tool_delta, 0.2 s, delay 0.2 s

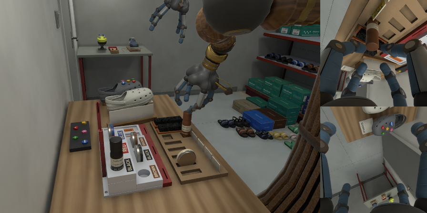R 34 117 1250, -37 91 16, -68 -39 62, 195, tips 0 -110 179, 109 0 179, 0 109 179, -109 0 179. L 127 366 866, -31 92 23, 10 28 -96, 52, tips 0 36 178, 36 0 179, 1 -36 179, -36 0 179. Camera 531, 1 40 91, 100 -3 0

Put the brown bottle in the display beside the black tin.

R500500500t500500500i500500500m500500500 L503498502500500500501t500499500i500500500m500500500r500500500
